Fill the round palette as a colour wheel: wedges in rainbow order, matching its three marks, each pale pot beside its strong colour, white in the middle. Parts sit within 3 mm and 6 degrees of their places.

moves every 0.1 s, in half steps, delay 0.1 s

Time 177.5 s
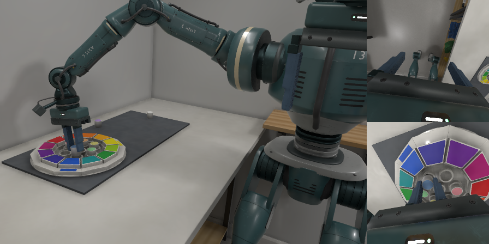C518 R427597447512599494410514541026e477494458 L554526333500600500414500552110e627483338

R500508503
R497508500
R494506501502500504500
R500510500508500516500
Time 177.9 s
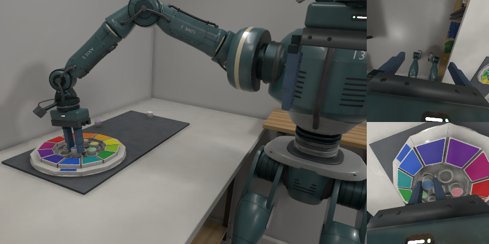C518 R427598447512599494410513541026e477495459 L554526333500600500414500552110e627483338

R504516501513500526500
R503524500509500520500e507486488
R502530501504500508500e496510502
R500526500e493516505
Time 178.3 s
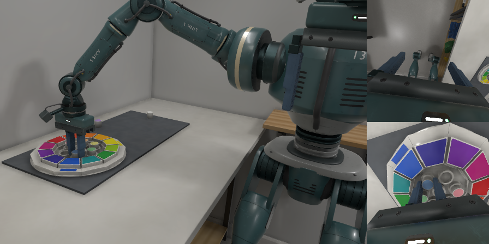C518 R427601447498600500409498541027e479492455 L554526333500600500414500552110e627483338

R502526501
hold
hold
hold
R502512501500500500500
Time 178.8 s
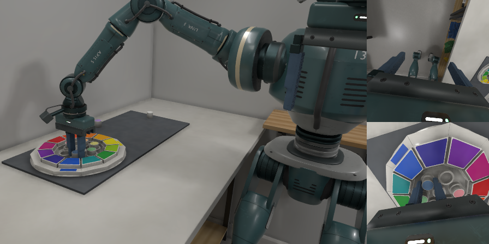C518 R427602447498600500409498541026e478492456 L554526333500600500414500552110e627483338

R500504500
R500500500
R500498500500500500510
R500498500500500500507
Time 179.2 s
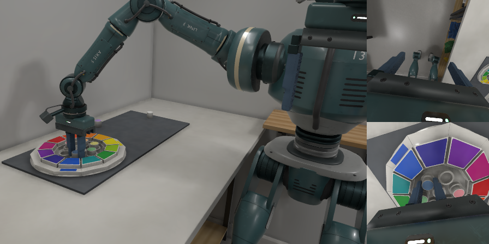C518 R427602447497600500409498541026e479492456 L554526333500600500414500552110e627484338

hold
hold
R501498498
R500484500
R499470504500502500500
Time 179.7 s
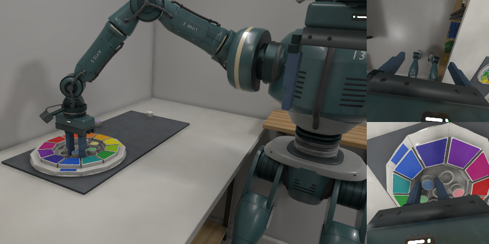C518 R427601447498600500409498541033e479491455 L554526333500600500414500552110e627483338

R499462524500512500500
R498464554500524500503
R495474590498540499500
R491486621498554499500
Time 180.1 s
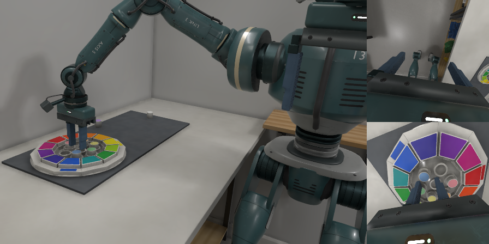C518 R427594452497600500413497549036e481486458 L554526333500600500414500552110e627483338

R490496638500560497500
R492500642501562498500
R490502641501564498500
R489502642501564498500
